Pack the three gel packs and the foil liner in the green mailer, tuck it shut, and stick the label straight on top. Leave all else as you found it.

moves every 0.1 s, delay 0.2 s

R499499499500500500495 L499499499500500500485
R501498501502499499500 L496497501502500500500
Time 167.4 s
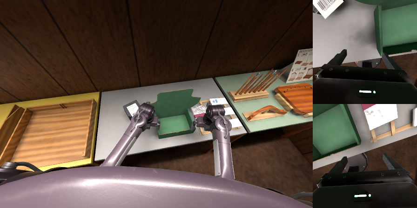C555 R568680322500600500600500490110e552625233 L485684327500600500600500491110e444625246

R503496504505497497491 L491494503504500500471
R506493508510493494500 L483488507507500499500
R508490512516490492495 L474481513512500498463
R511487515520488490500 L466476516515500499500
R511485517522487489492 L463473517516500499477
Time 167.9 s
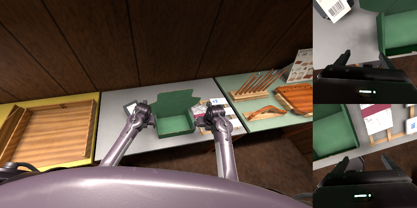C556 R570677326508599515600492500096e558625227 L477679331501599511600500491074e439625242

R511484518522486489500 L462473518517500498500
R511484518522486490500 L462473519517500498485
R510484518522486490500 L462472519517500499500
R510484517521486489500 L462472519517500499494
R511486515516484491500 L464473518516500499500
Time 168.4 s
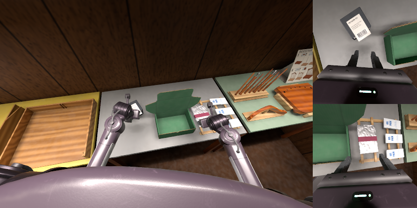C555 R577669336517581557593468517088e583618216 L457664342504591542600500490037e433625231

R512490511509482495500 L466474516515500499500
R513494508500480498500 L472479513512500499500
R514499504491478500500 L481486508508499499500
R516501502486476501500 L490492504505499500500
R517502500485476501500 L495497501
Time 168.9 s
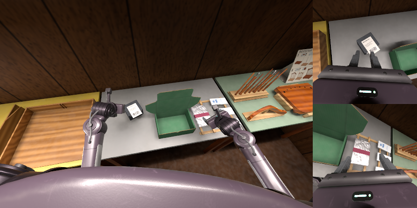C555 R585665343497576565577460550088e596611218 L440651350506577563600500491032e443624227

R517501498484477501500 L498499500
R517501498484476502500
R517500498484476501500
R517500498484477500500e509473558
R521499497485480496500e507467556
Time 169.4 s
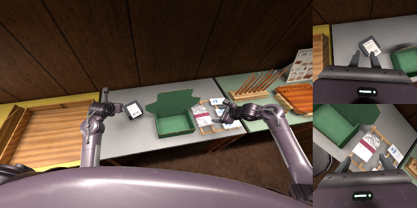C555 R593667342473589537549480585088e605602243 L440651350506577564600500491032e442624227

R528499497486484491500e503465550
R532499498487488485500e499469542
R535499498489492480500e496477532
R530498499492495481500
R520498499495497486500
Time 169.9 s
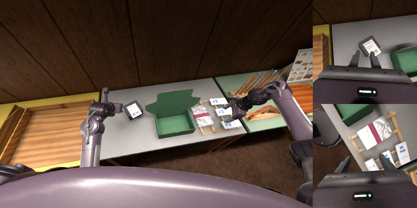C556 R610667341486599505522498598088e607586266 L440651350506577564600500491032e442624226

R510499499498498492500
R503499499
R500499499500500499500
hold
hold
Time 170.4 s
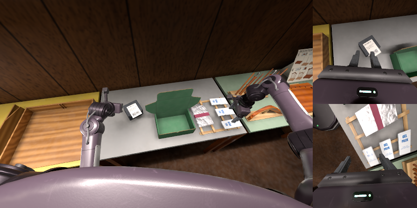C556 R616667341500600500518500598088e606584269 L440651350506577564600500491032e442624226

hold
hold
R496498498 L498499498
hold
R498498498
L498500499
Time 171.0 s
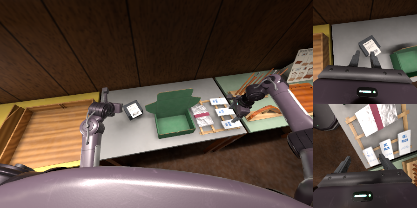C556 R615667341500600500518500598088e606584269 L439651350506577564600500491032e442624226

hold
hold
B503495504
L499499499 B508485511
B514474519
B520464526
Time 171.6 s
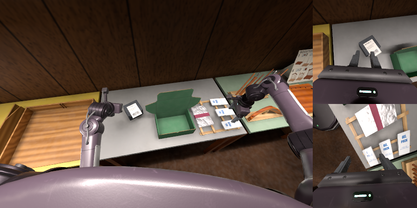C555 R616666341500600500518500598088e608584270 L440651350506577564600500491032e445624227

B524456532
B527451536
B529448538
B530448538
B528451537
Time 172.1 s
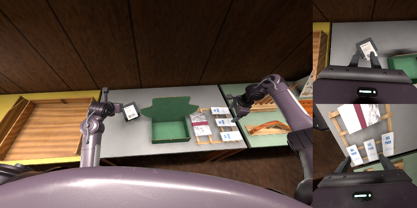C555 R615667341500600500518500598088e603584267 L439651350506577564600501491032e439624226

B525456534
B521463528
B516471521
B510481514
B504492507
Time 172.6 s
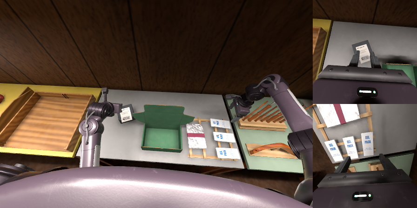C556 R614667340500600500518500598088e604584268 L438651349505577564600501491032e442624225

hold
hold
hold
hold
hold
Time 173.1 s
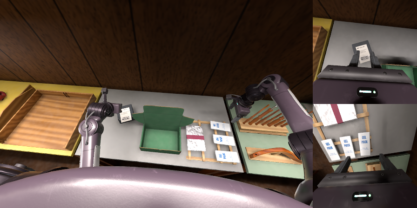C555 R615666341500600500518500598088e607584269 L439651350506577564600500491032e444624226

hold
hold
hold
hold
hold
